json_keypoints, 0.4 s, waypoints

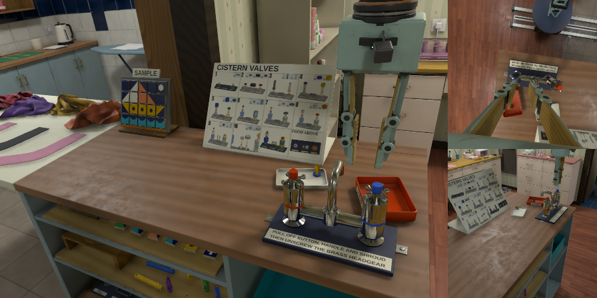R 745 -285 1080, 0 2 -100, 0 100 2, 36. Camera 141 -331 1399, 77 45 -46, 46 -88 -10
{"arm": {"points": [745.6, -286.8, 1199.6, 745.3, -313.1, 1079.1, 745.3, -256.8, 1080.0]}}

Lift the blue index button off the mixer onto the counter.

{"arm": {"points": [745.6, -312.5, 1153.0, 745.4, -340.6, 1032.9, 745.4, -284.2, 1033.0]}}
